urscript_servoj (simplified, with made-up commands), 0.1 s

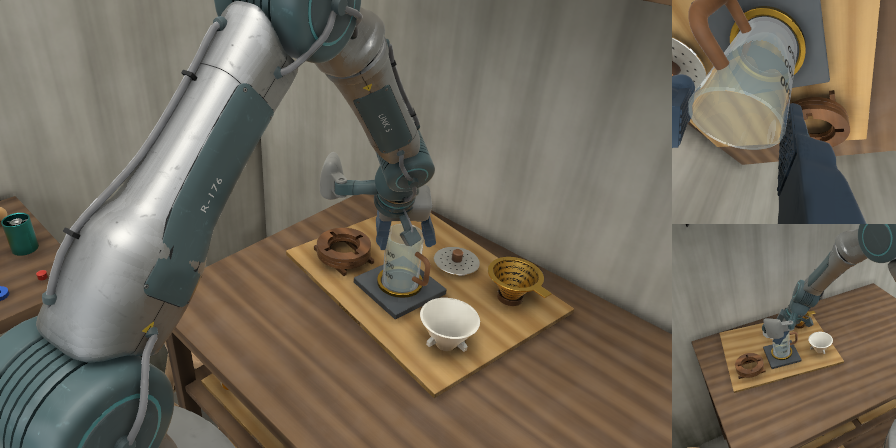R joints -11 41 102 44 22 -78, 648 183 127, 28 32 -90, -76 65 0, 71. Torso joints 262. Base. Camera -36 -382 757, 58 59 -56, 72 -69 2
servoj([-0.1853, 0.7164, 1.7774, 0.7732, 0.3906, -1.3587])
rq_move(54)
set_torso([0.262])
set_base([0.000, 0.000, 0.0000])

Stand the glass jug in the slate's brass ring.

servoj([-0.1858, 0.7191, 1.7760, 0.7733, 0.3902, -1.3584])
rq_move(17)
set_base([0.000, 0.000, 0.0001])
